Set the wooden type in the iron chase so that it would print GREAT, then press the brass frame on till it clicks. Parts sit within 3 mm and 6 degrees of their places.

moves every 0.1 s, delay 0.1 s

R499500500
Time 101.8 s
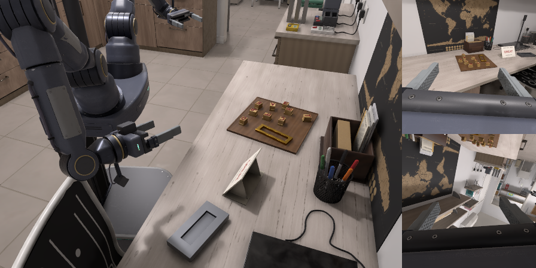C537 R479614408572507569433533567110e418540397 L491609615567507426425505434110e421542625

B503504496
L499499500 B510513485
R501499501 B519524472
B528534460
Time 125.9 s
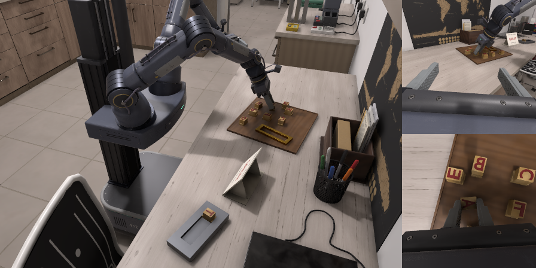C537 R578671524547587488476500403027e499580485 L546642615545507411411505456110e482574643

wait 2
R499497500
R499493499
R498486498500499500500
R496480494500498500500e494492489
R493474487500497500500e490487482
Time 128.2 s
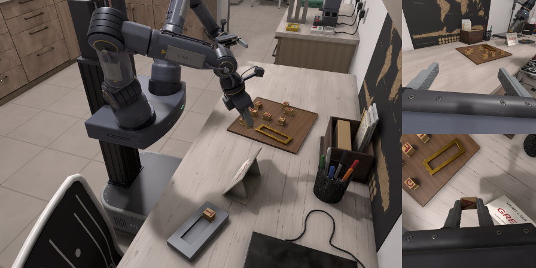C537 R538640444538592509533495406027e439561435 L546642615545507411411505456110e482574643

R472493444499489499500
R472494445499489498500
R472496445500489497500
R472498445500489497500e483515484
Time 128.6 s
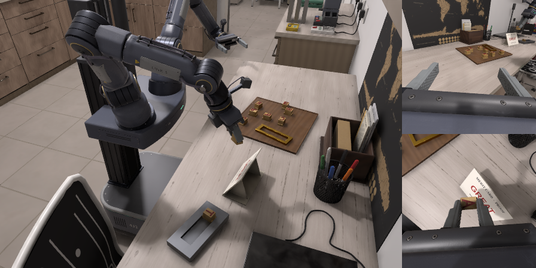C537 R524637417539591515550493413027e430563432 L546642615545507411411505456110e482574643

R473500444500489497500
R474504447500489496500
R474508448500489496500
R475517452500489497500
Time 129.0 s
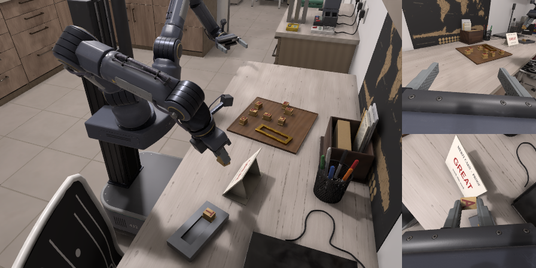C537 R514638396541589522562491422027e425573423 L546642615545507411411505456110e482574643

R478525458500490497500
R482532466500491498500
R485536473500491498500
R490534482500492498500
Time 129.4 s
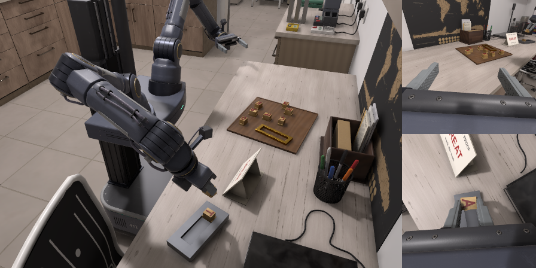C537 R505650379540587529572489432027e425587413 L546642615545507411411505456110e482574643

R493529488500494499500
R497518494499497500500
R498509498499498500500
R499503500
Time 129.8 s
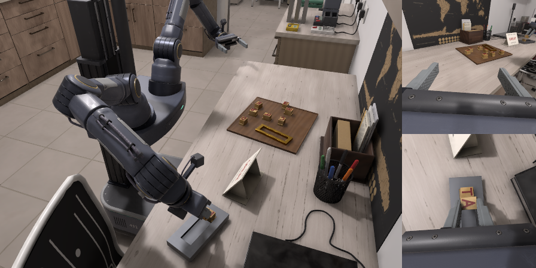C537 R503660374539587532577488438027e426593409 L546642615545507411411505456110e482574643

hold
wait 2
R499499501
hold
R499502501
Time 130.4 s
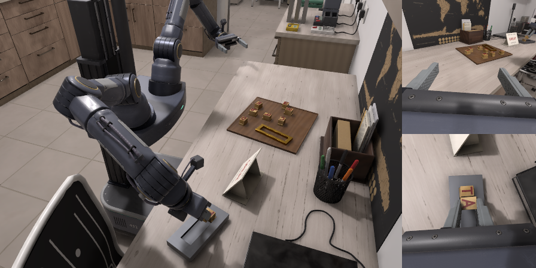C537 R503661374539587532578488438027e425593409 L546642615545507411411505456110e482574643

R500505501
R500508501501500499500
R500509501
R499508501e497506497
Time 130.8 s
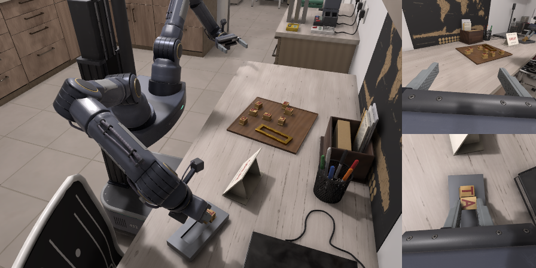C537 R503664375540586532578488438027e425595409 L546642615545507411411505456110e482574643

R499507502e497505498
R499506502
R499504501
R499503501501500502500
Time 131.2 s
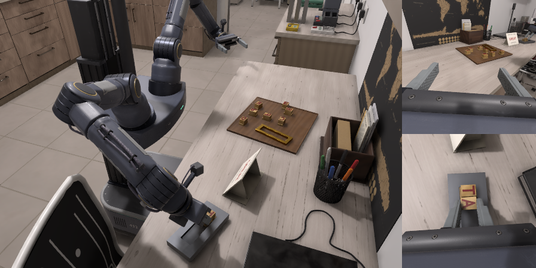C537 R503667375540586532578488438027e425597408 L546642615545507411411505456110e482574643

R499503501502500503500
R500502501503500504500
R500502501504500505500
R501503502504500505500
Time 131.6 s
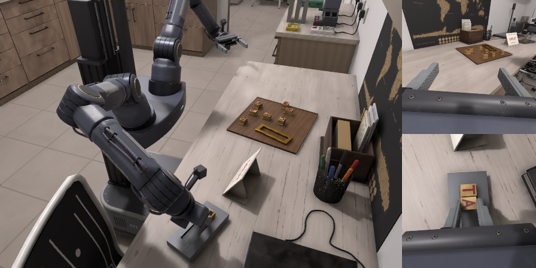C537 R503669375534587536578495438027e429599407 L546642615545507411411505456110e482574643

R501502501503500504500
hold
R500500501
hold
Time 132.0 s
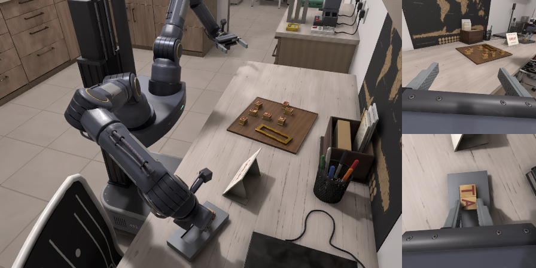C537 R504669375531587539578500438027e431600406 L546642615545507411411505456110e482574643

hold
R500500501500500500515
hold
hold
hold
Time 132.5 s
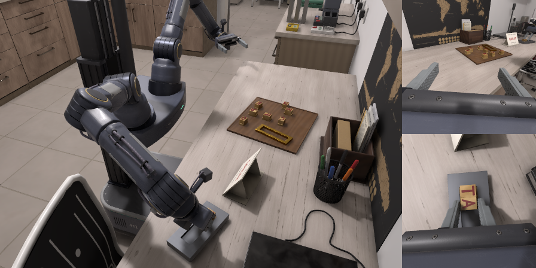C537 R504669376531587539578500438042e432600406 L546642615545507411411505456110e482574643

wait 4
R499498500
R499495500
R500489502500501500500
R502482505500502500500
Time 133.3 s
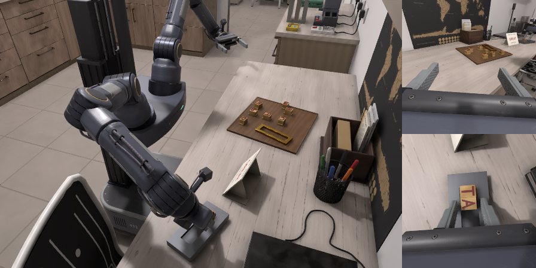C537 R504667376531587539578500437042e431599407 L546642615545507411411505456110e482574643

R505474511500504500500
R509468518500506500500
R513464527499509501500
R517463534499511501500
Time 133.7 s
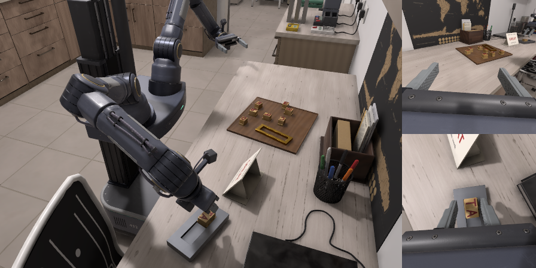C537 R508655383534587535572500430042e429588412 L546642615545507411411505456110e482574643

R521464541499512501500
R524467545499513501500
R525472549499514502500e501468525
R526477551499514502500
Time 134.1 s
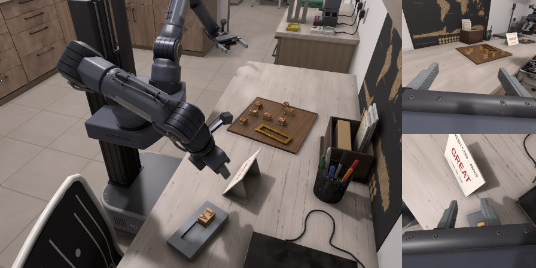C537 R518641402538589526557500418042e429572423 L546642615545507411411505456110e482574643

R526483552498513502500
R527488553499513503500
R527493553499513502500
R528497554499514502500
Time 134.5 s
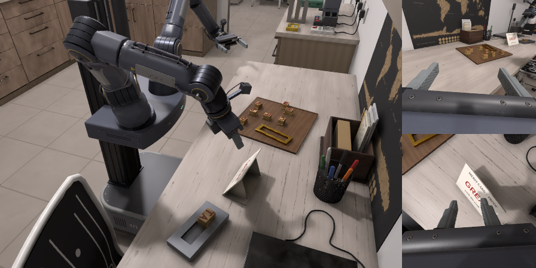C537 R531636425539591516539500408042e434563433 L546642615545507411411505456110e482574643

R526500553500514502500
R527503554500514501500
R528506555500514500500
R528507555500514499500e534501510
